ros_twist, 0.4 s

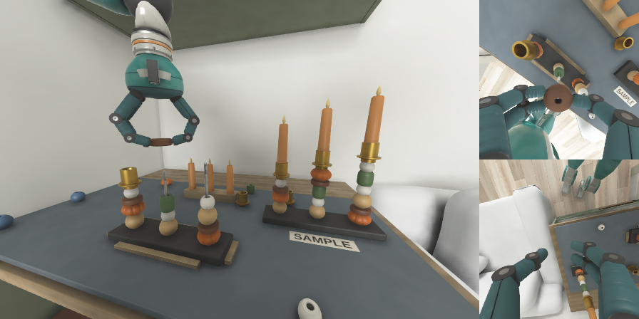R 391 -70 294, 1 -1 -100, -36 93 -1, 34, tips 0 -26 146, 12 25 147, -12 25 147. L 274 381 214, 0 -1 -100, 92 -39 0, 34, tips 0 26 129, 12 -26 130, -12 -25 130. Base. Head 46 11. Camera 170 67 247, 68 70 -19, 72 -70 0

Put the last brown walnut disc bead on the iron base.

right_twist: {linear: {x: 0.000, y: 0.000, z: 0.000}, angular: {x: 0.00, y: 0.00, z: 0.00}}
right_gripper: {position: 0.034}
right_thumb: {thumb_x: 0.000, thumb_y: 0.000, thumb_z: 0.000}
right_index: {index_x: 0.000, index_y: 0.000, index_z: 0.000}
right_middle: {middle_x: 0.000, middle_y: 0.000, middle_z: 0.000}
left_twist: {linear: {x: 0.005, y: 0.009, z: -0.057}, angular: {x: 0.00, y: 0.00, z: 0.00}}
left_gripper: {position: 0.031}
left_thumb: {thumb_x: 0.000, thumb_y: 0.000, thumb_z: 0.000}
left_index: {index_x: 0.000, index_y: 0.000, index_z: 0.000}
left_middle: {middle_x: 0.000, middle_y: 0.000, middle_z: 0.000}
cmd_vel: {linear: {x: 0.000, y: 0.000}, angular: {z: 0.000}}
head: {pan: 0.00, tilt: 0.00}
